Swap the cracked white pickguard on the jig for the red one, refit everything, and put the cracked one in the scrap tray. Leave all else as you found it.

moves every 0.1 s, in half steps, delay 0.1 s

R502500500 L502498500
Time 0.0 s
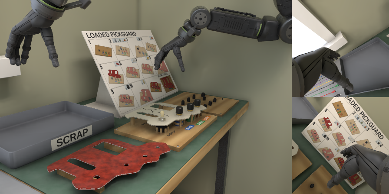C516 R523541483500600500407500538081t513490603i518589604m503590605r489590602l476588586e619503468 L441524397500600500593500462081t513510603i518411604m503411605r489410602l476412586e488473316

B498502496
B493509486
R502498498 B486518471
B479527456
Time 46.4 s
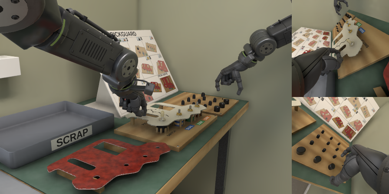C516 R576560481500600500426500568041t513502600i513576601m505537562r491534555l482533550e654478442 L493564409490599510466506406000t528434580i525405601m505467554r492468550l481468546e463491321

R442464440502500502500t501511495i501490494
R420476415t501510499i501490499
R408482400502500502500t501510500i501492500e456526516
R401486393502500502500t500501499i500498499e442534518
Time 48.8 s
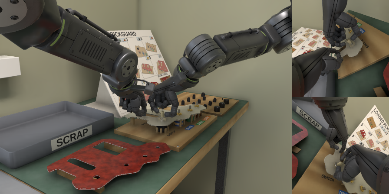C516 R513561412495600505427493568011t514523591i515556591m505536563r491534556l482533550e596507434 L493564409490599510466506406000t528434580i524406601m505467554r492468550l481468546e462491321

hold
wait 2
R500502502t500503500i500498500
R500504502t500503499m500500499r500500499l501500499
Rt501508497i501493497m500500498r500500498l501500498
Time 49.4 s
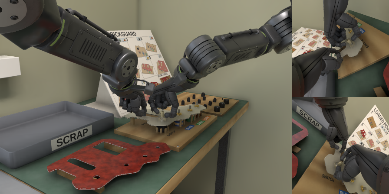C516 R513561413495600505427493568009t514524591i515555591m505536563r491534556l482533550e596507434 L493564409490599510466506406000t528434580i524406601m505467554r492468550l481468546e462491321

R500504502t500503500i500496500m500501500r500500499l501500500
Ri500496501m500500501l500500501
Rt500495502i500497502r500500501l500500501 Li499532504
Ri501496501
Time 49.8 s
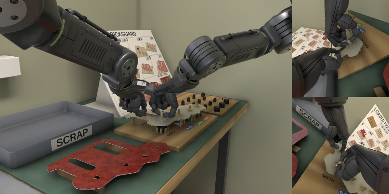C516 R513562413495600505427493568003t514528590i515550592m505537562r492534555l482533550e596507434 L493564409490599510466506406000t528434580i524406601m505467554r492468550l481468546e462491321

Ri501495500
Rt500499500i501495500
Rt500502499i500498499
Rt501509496i501493495m500500498r500500498l500500499
Rt501515493i502488491m500500497l500500498
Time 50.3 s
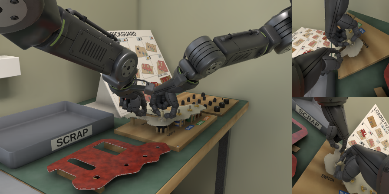C516 R513562413495600505427493568004t515524591i516546593m505536563r492534555l482533550e596507434 L493564409490599510466506406000t528434580i525407601m505467554r492468550l481468546e462491321

Rt502515492i503486489r500500497l501500498 Li498531505
R500498498m500500497l501500498
R500494498t502514493i503484489r500500498l501500498
R500488498m500500497r500500498l500500498 Li498531505
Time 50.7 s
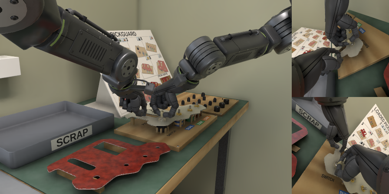C516 R513562413495600505427493568000t515529589i516545591m505536559r492534553l483533548e596507434 L493564409490599510466506406000t528434580i525406601m505467554r492468550l481468546e462491321

R500482498r500500498l500500498
R500474498t502514492m500500497r500500498l500500498 Li498531505
R500470498
R500468498m500500498r500501498l500501498
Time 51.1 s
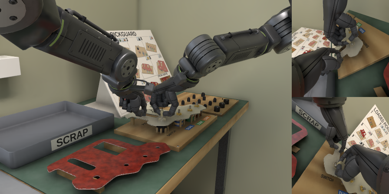C516 R513561413495600505427493568000t514529590i516545593m505537556r492533550l482533545e597507434 L493564409490599510466506406000t528434580i525406601m505467554r492468550l481468546e462491321

R500478500
R498488500m500501498r500501498
hold
hold
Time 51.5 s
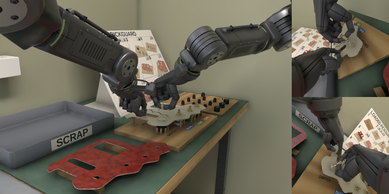C516 R513557413495600505427493568000t514529590i516545592m505537554r492534548l482534544e596506435 L493564409490599510466506406000t528434580i524406601m505467554r492468550l481468546e462491321

Li499530505
hold
R500500502t502512493i503486489r500501499l500501499
R505498507t502509495i502489492
R510494515t502507497i502491494e513488513 L497524490
R521490526t501505498i501493495r499501500e526484521 L497512490
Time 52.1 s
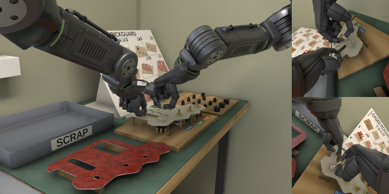C516 R513556413495600505427493568000t514529590i516545592m505538553r492535547l482535543e597506435 L493564409490599510466506406000t528434580i524406601m505467554r492468550l481468546e462491321

R532486538t501504498i501494496e539478528 L497498490
R549482555t501503498i501495497e561472534 L497484490
R563478571t501503499i501496498e580464539 L497470490
R578476584i501497498m500500501r500500501l500500501e600456541 L490462485494506503500
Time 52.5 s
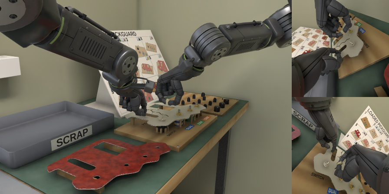C516 R517555419495600505427493568000t515528590i516544591m505537553r491536547l482535542e602503439 L493563409489599508466503406000t528434580i526407602m505467554r492468550l481468546e462490321

R589476596t500502499e613450536 L480456482496512504500
R594482604m500500502r500499501l501499502e619446531 L463456484498518502500i500496500
R599488611i500497499r500499501e621444521 L449460487498522502500i502482497
R601494615i500498499m500500502r500499501e617444512 L437470485498526500500i502481496
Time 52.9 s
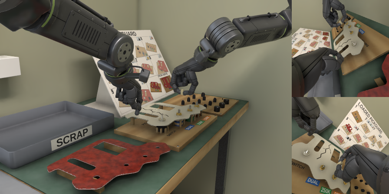C516 R529551432495600505427493568001t515527590i516544591m505537554r491536548l482535544e618496445 L490557407487599506462500408000t528436581i524429606m505467554r492468550l481468546e460485320

R601496615t501502500r500500501l500500501 L429480483500528500500i499486497
R599500611r500500501 L434492481500528500500i498493498
R599502611m500500501r500500501 L440502482502526500500
R599508611 L453510485500524500500
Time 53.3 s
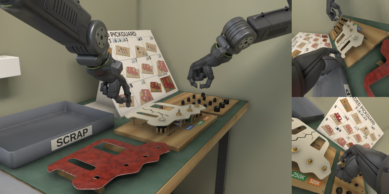C516 R544551450495600505427493568001t515527590i516545592m505537556r491535549l482534545e636487446 L480553405488599507449500414000t528434580i524409603m505467554r492468550l481468546e457477317

R599514611l501500501 L465512490500520500500i500499500
R599522611e558464486 L479510494500514500500
R597528611e545468489
R595536608
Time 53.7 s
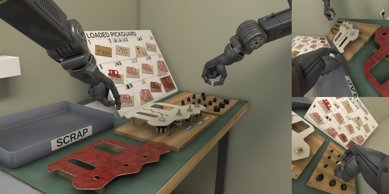C516 R559553468495600505427493568001t515527590i516545592m505537556r491535550l482534546e649481444 L474555403489599508440500420000t528434580i524408602m505467554r492468550l481468546e457477317

R592546602
R581558591
R567566575
R549568553
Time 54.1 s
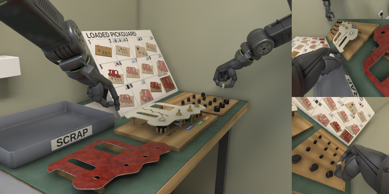C516 R573559484495600505427493568001t515527590i516545592m505537556r491535550l482534546e653478442 L473555403489599508439500421000t528434580i524408602m505467554r492468550l481468546e458478316

R531562533
R516550516
R508538505
R502524500
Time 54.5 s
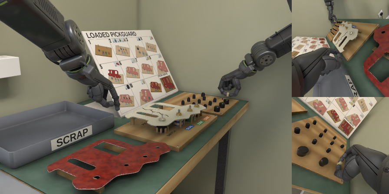C516 R579569491495600505427493568001t515527590i516545592m505537556r491535550l482534546e650482443 L473555403489599508439500421000t528434580i524408602m505467554r492468550l481468546e458478316

R502516498t500502499i500499499
Rt500501500i500499500
Rt500499500i500501500
Rt500498500i500501500
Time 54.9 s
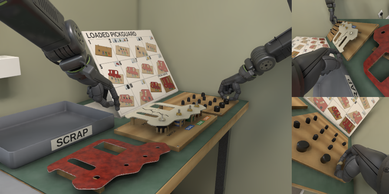C516 R580573492495600505427493568001t515527590i516545592m505537556r491535550l482534546e649484443 L473555403489599508439500421000t528434580i524408602m505467554r492468550l481468546e458478316

Rt500498500i500502500
Rt500497500i500503500
Rt500495500i499507500m500500501r500500501
Ri499509500m500499503r500500502l500499502
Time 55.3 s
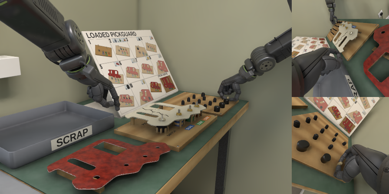C516 R580573492495600505427493568005t515525590i516547592m505537556r491535550l482534546e649484443 L473555403489599508439500421000t528434580i524408602m505467554r492468550l481468546e458478316

Rt500499500i499507500m500499504r500500502l500499503
Rt500502500i499506500m500500504l500499503
Rm500500503r500500502
R500500498
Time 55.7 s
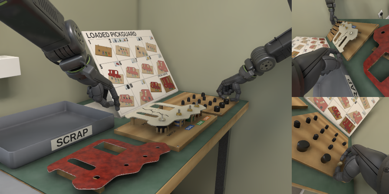C516 R580573492495600505427493568011t515521590i515554591m505536560r491535552l482533548e649484443 L473555403489599508439500421000t528434580i524408602m505467554r492468550l481468546e457478316

Ri499503501
Rr500500501l500500501
hold
Ri499504501r500499501
hold
Ri499504502
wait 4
R498492500491500491500t499494500i498510501
R496480502482498480500i498511501
